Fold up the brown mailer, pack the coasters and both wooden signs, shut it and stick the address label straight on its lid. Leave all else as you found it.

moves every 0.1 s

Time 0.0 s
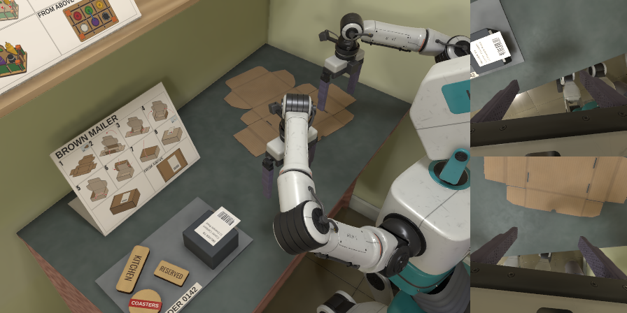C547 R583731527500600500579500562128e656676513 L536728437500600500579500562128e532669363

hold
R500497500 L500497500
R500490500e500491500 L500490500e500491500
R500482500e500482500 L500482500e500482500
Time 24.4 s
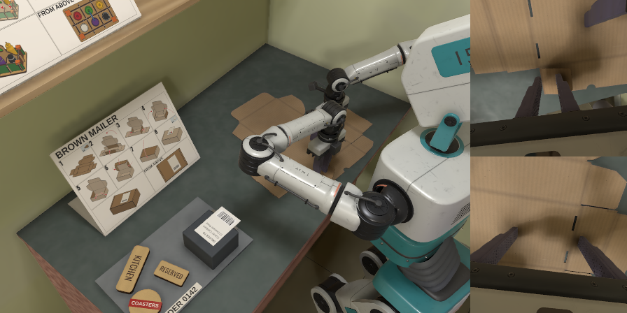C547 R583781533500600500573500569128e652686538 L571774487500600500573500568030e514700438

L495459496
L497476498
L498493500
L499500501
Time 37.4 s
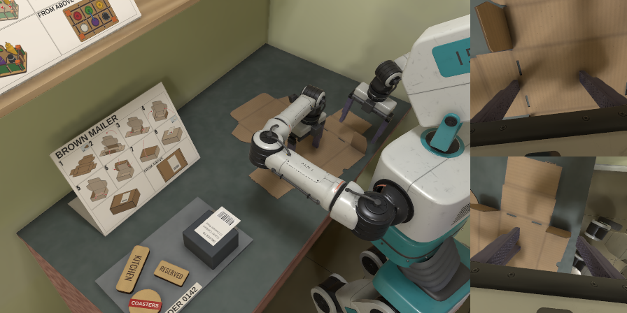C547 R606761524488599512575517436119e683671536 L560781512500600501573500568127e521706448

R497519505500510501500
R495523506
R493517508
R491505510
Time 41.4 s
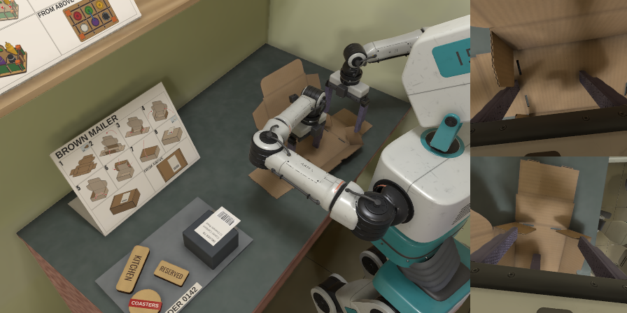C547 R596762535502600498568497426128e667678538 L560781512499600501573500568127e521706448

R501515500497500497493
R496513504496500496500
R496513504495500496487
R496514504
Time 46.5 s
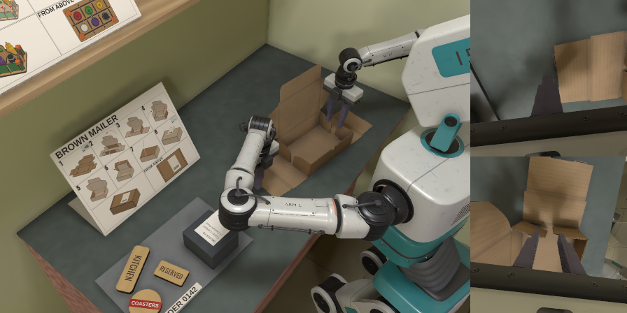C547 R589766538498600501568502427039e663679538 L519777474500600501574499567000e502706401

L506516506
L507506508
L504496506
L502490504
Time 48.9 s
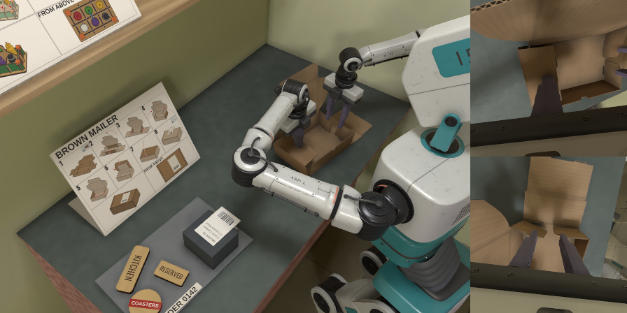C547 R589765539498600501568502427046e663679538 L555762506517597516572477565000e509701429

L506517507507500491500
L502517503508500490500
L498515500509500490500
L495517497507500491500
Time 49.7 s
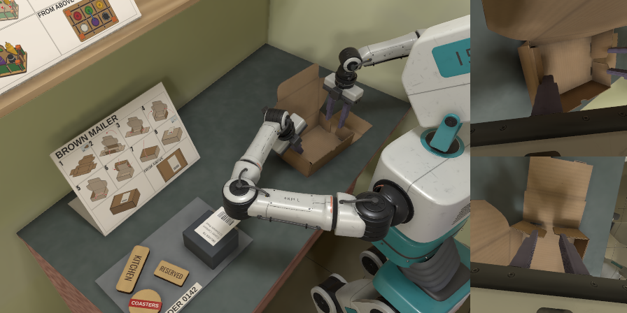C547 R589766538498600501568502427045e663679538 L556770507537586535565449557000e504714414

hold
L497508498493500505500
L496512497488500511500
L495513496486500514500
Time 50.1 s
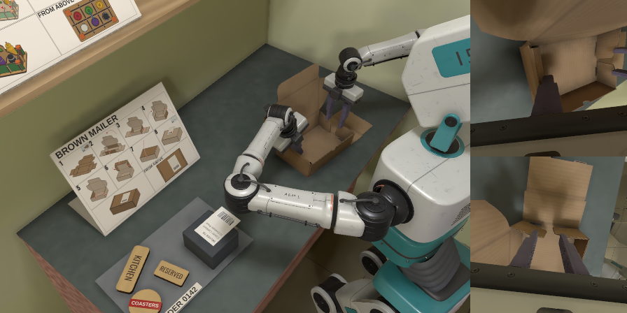C547 R589766538498600501568502427045e663679538 L555771507531591528568458561000e505711419

L493512495486500515500
L492512495486500515500
L492511494486499515500
L491510493486499515500
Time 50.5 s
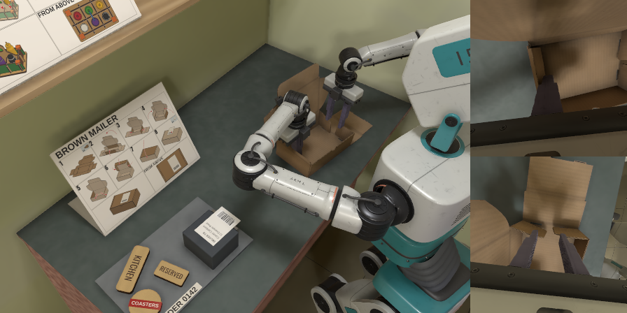C547 R589766538498600501568502427045e663679538 L554773506514598513573481565000e511706433

L490509492486500514500
L491508493490500510500
L492508494
L493510495498499501500
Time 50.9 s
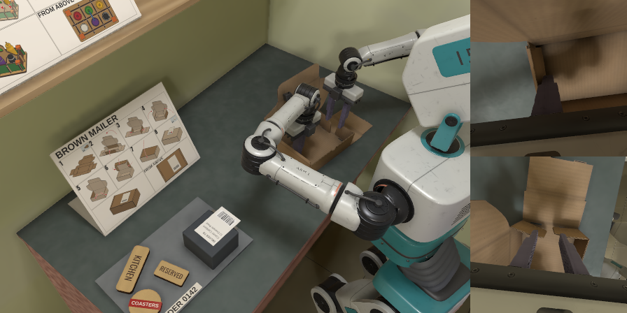C547 R589766538498600501568502427045e663679538 L553774505499600500575501566000e516703441

L494512496
L494514496499499500500
L494516496499500500500
L494516496
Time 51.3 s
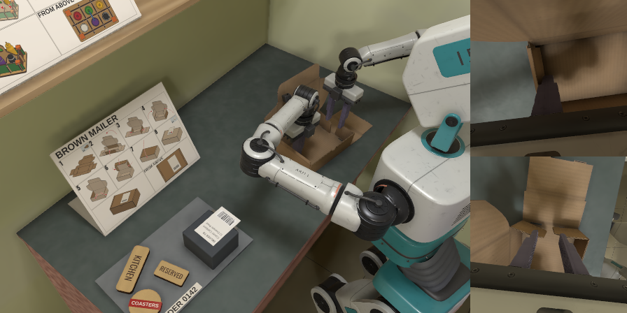C547 R590766538498600501568502427044e663679538 L553775505500600502575499567000e515704440

L494516496e499503499
Le499502499
hold
hold
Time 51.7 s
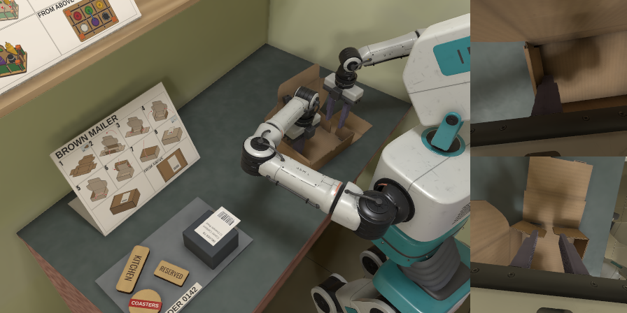C547 R590766538498600501568501427044e663679538 L554777505500600501575499567000e515703440

L495505497
L498499500
L499494501
L497491500498499501500
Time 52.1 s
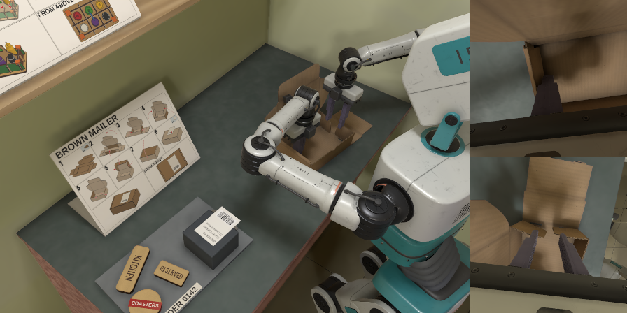C547 R590766538499600501568501427044e663679538 L554776505500600500575500567000e516703441

L494493498
L491498495498500502500
L490502494
L491504494
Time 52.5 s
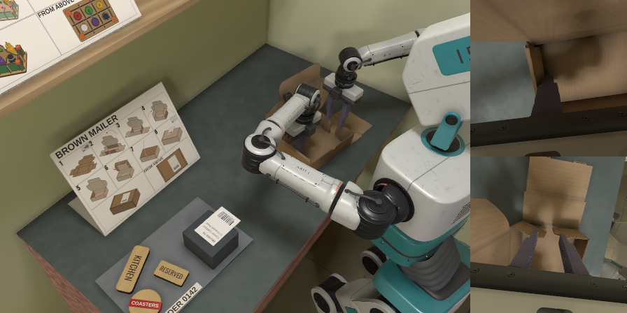C547 R589766538498600501568501427045e663679538 L553775505499600499575501567000e516702441

L492504496
hold
hold
L494500497
L497499500500500500500
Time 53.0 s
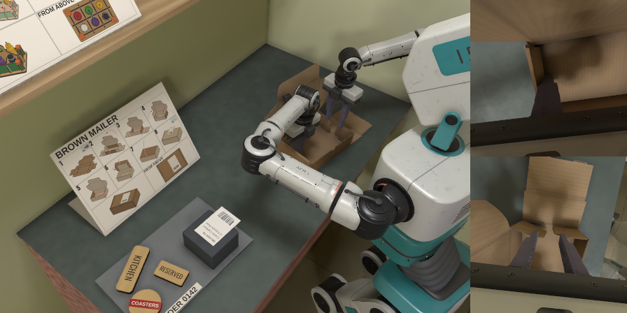C547 R589766538498600500568501427045e663679538 L553775505499600499575501567000e516703441

L501497504501500499500
L502492504501499498500
L500489502
L495493498500500500500
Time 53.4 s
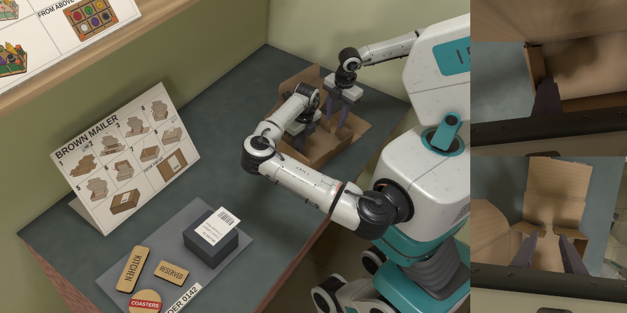C547 R589766538499600501568501427045e663679538 L554772506501600501574498567000e515702440

L492499496
L492504496
R502516502499501498500 L492506497498500501500
L493507497498500502500
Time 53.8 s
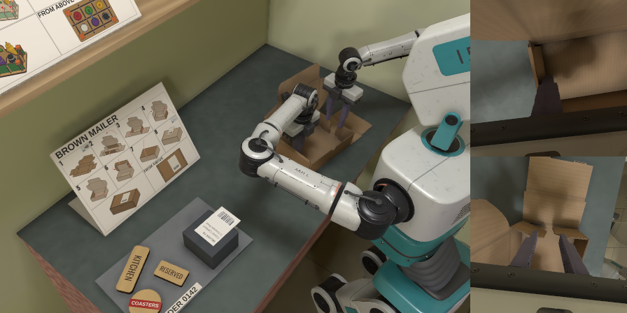C547 R589766538499600500568501427045e662679538 L553773504502600502574497567000e514702439

L494507497497500503500
L494507497
L494509497
L495509498498499502500
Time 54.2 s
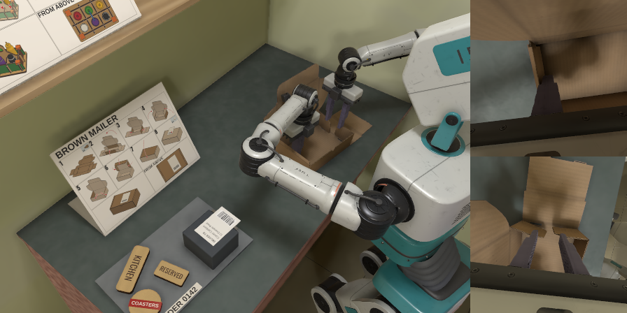C547 R589766538499600500568501427045e662679538 L553774504500600501575499566000e514703439

hold
L495507498
L495507498498500501500
hold
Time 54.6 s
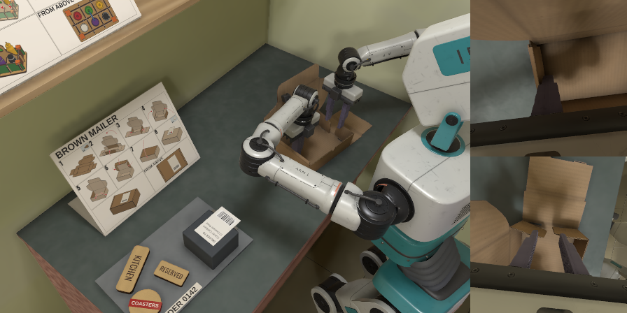C547 R589766538499600500568501427045e662679538 L553774504499600501574500567000e515703440

hold
hold
L495507498498500502500
L495507497497500503500
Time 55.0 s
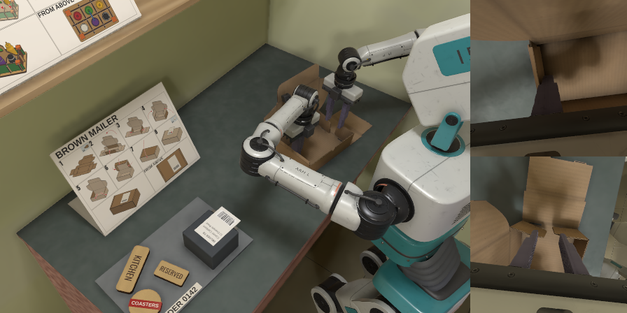C547 R589766538499600500568501427045e662679538 L552774504499600500574501567000e515703440

L495508497
L495509498497500502500
L495510498
L495511498
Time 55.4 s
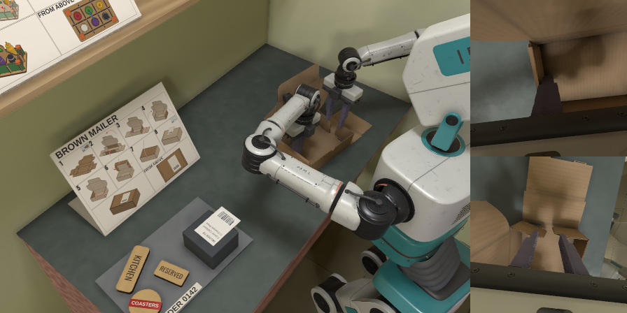C547 R589766538499600500568501427044e662679538 L552775504497600498574504567000e516702441

L495511498499500500500
hold
hold
hold
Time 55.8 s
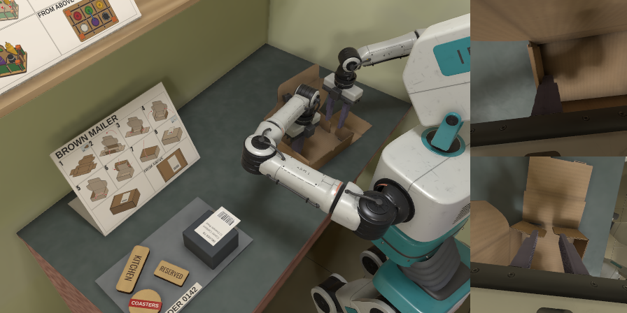C547 R589766538499600500568501427044e662679538 L552775504497600498574503567000e516703441

L495511498
L495512498500500500500
L495513498
hold
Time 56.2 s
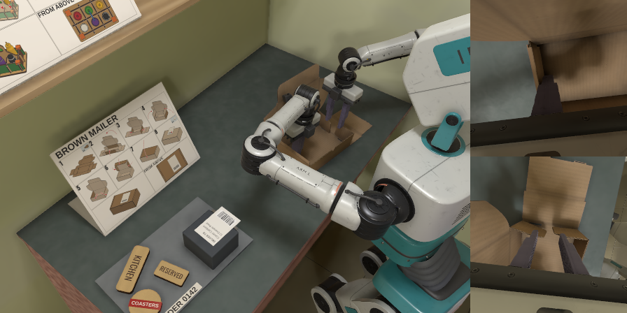C547 R589766538499600500568501427044e662679538 L552775504497600499575503567000e515703441

L495514497499500499500
hold
L495514497499499500500
hold
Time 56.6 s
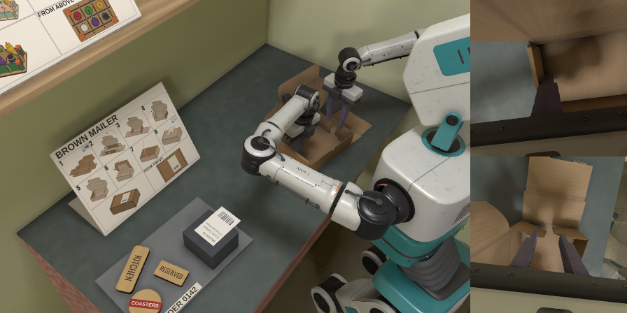C547 R589766538499600500568501427044e662679538 L552775504498600499574502567000e515703441

hold
hold
hold
hold
L495508497
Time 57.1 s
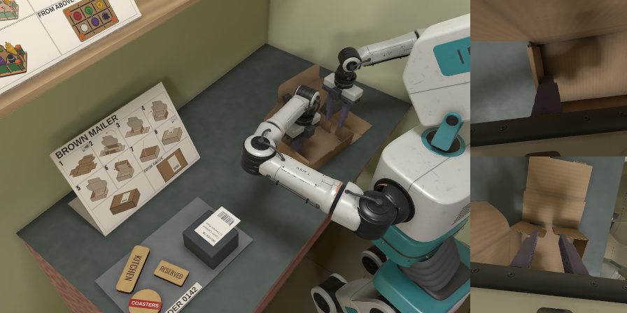C547 R589766538499600500568501427044e662679538 L552775504498600499574502567000e515703441

L495503497
L495499497
L494496497
L493497496498500502500
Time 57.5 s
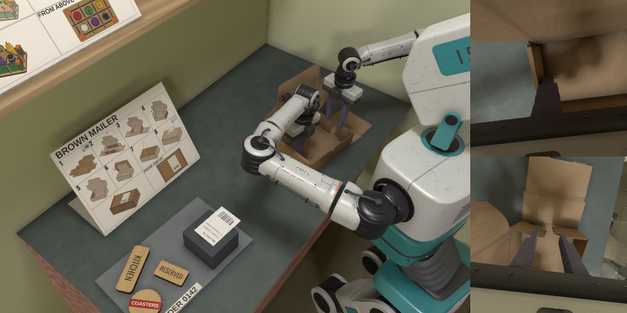C547 R589766538499600500568500427044e662679538 L553774504498600499574502567000e515702440

L492500496
L494503497
L494504497
L495505497
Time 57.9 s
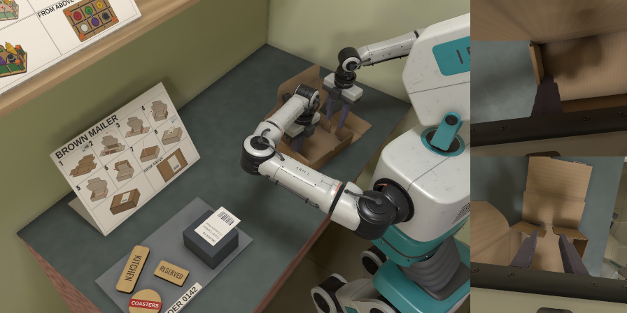C547 R589766538499600500568501427044e662679538 L552774504498600499575502567000e515702440

L495505498
hold
hold
L495508498499500500500
L495510498500500499500
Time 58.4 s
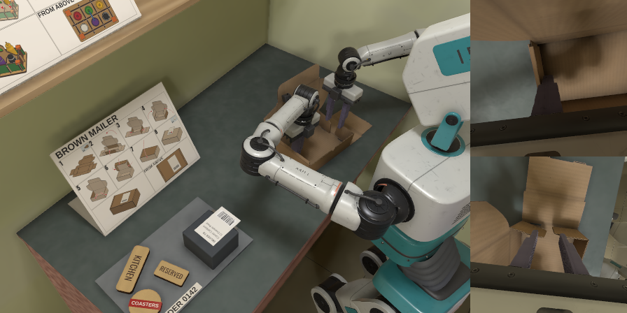C547 R589766538499600500568501427044e662679538 L552775504499600500575501566000e515703440

L494514497
L494516497499499500500
hold
L494515497499500500500
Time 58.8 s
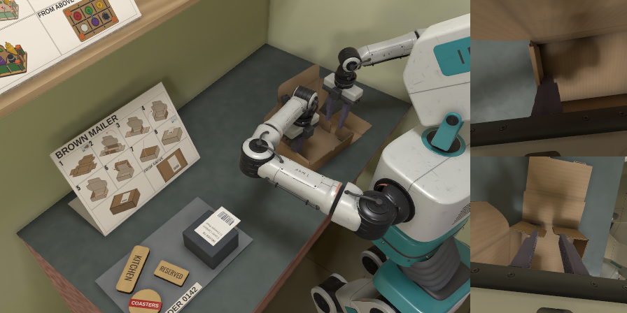C547 R589766538499600500568501427044e662679538 L552775504500600501574500567000e514703439

hold
hold
L494515497
L494516497
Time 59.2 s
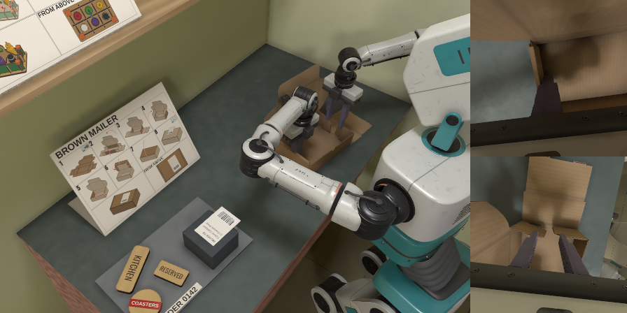C547 R589766538499600500568501427044e662679538 L552775504500600501574500567000e514704439

L494517497
L493518497
hold
hold
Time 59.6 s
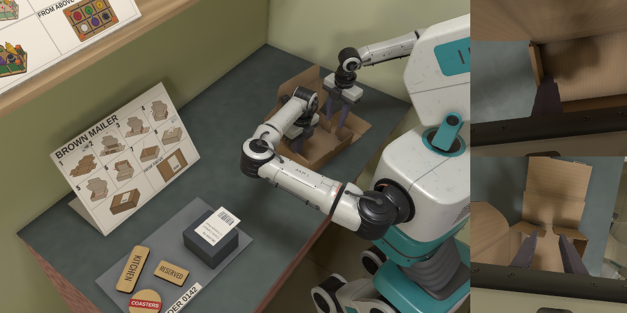C547 R589766538499600500568501427044e662679538 L552776504500600501574500567000e514704439

hold
hold
hold
hold
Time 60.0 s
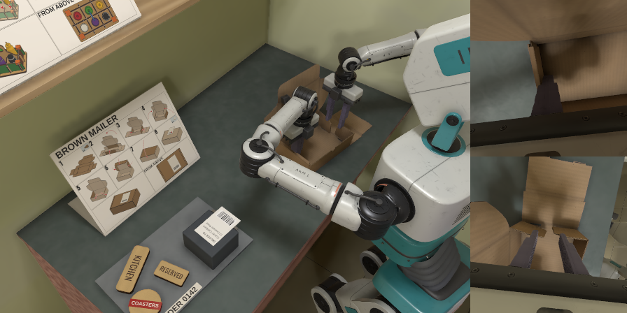C547 R589766538499600500568501427044e662679538 L552776504500600501574500567000e514704439

hold
hold
hold
hold
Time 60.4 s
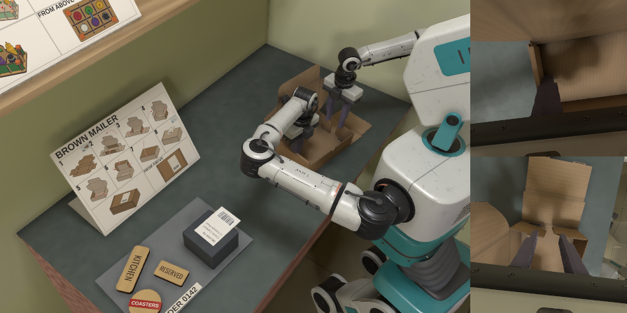C547 R589766538499600500568500427044e662679538 L552776504500600501574500567000e514704439

hold
hold
hold
hold
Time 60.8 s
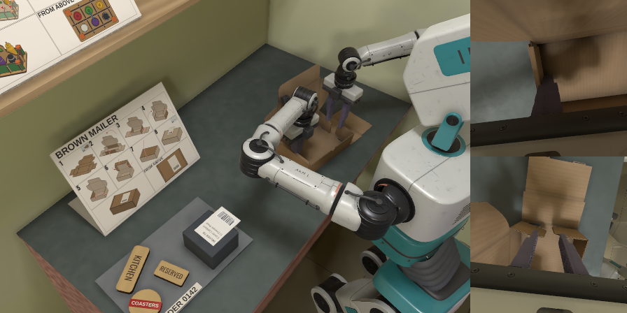C547 R590766538499600500568500427044e662679538 L552776504500600500574500567000e514704439

hold
hold
hold
L494516497
L494515497
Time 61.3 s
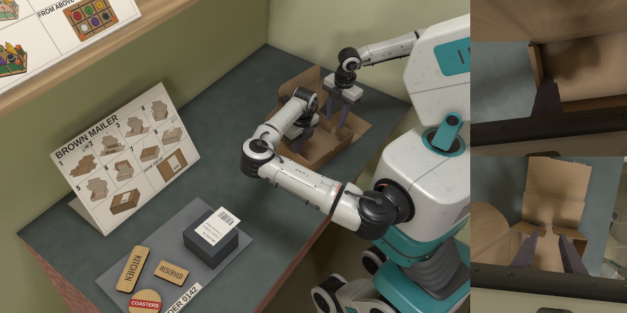C547 R590766538499600500568500427044e662679538 L552776504500600501574500567000e514704439

L497508500500500499500
L500498502
L501485503
R502515503 L502472504
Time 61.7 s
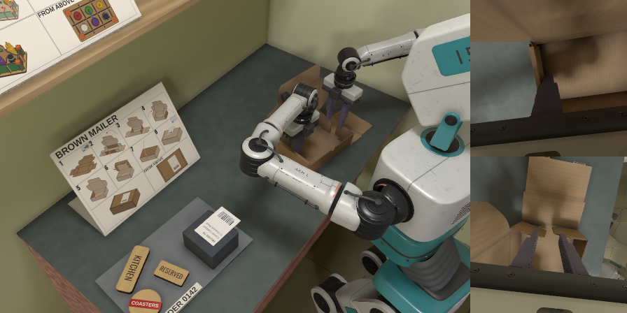C547 R589766538500600500568500427043e662679538 L553771504501600501574499567000e514703439

L502467504e504480502
L500470503499500501500
R502512503 L493483496
R502509503 L486498489
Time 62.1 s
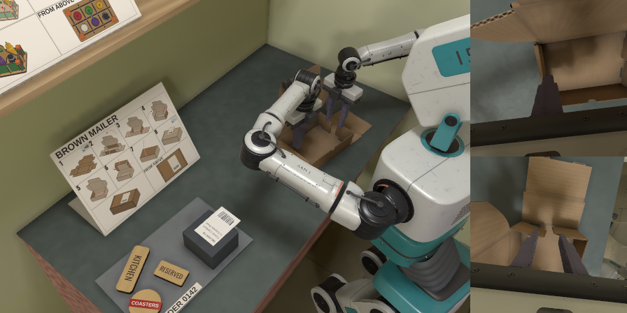C547 R590766538500600500568500427043e662679538 L551760503500600500574500567000e515696439

R502508503 L488509491
L495514497
L500515501
L500515501
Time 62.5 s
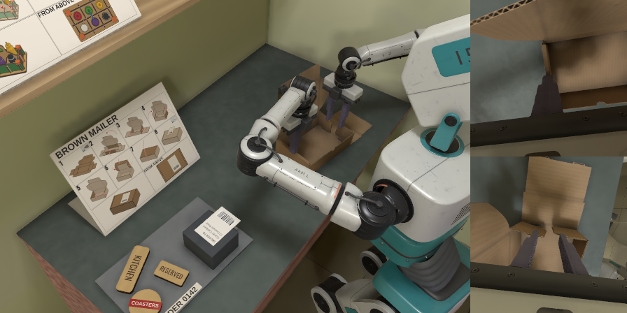C547 R590765538500600500568500427043e662679538 L549764501500600501574500567000e513698436

L500518501
L499523501
L499524500
hold
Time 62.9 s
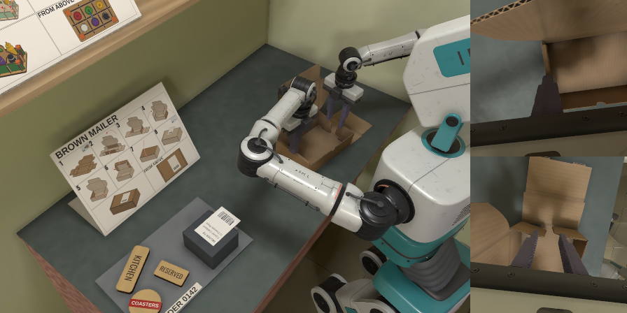C547 R590765538499600501568501427043e662679538 L549764501500600501574499567000e513698435

hold
hold
R501502503 L499520500
R502495504499499499500 L499517500
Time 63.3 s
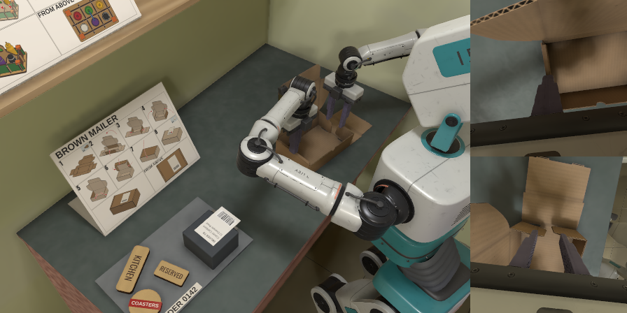C547 R590765539500600500569500427049e663679538 L549764501500600501574499567000e513698435

R509492511500488500496
R517489517500475500484
R522494521500468500500
R523501522500466500477e523507505
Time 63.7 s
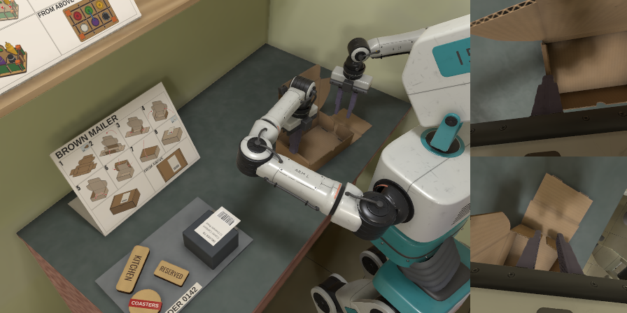C547 R598761546499600500591501458025e671680540 L549764501500600501574500567000e513698436

R523505523500466499500e522505503
R523506523500466499491
R523509523500465499500
R523514522500465500493
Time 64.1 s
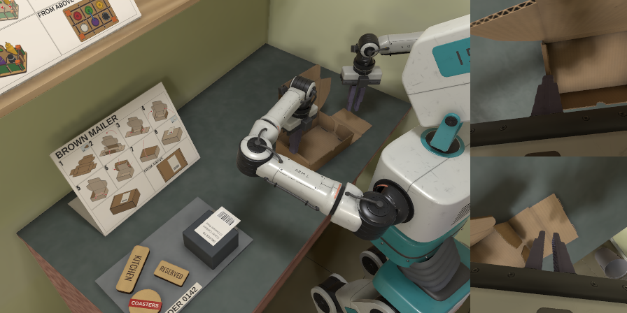C547 R609764555500600500600500510009e680684541 L549764501500600501574500567000e513698436

R523519522500466500500
R523523522500465499492
R523526523500465499500
R522527521501468500500e514512501
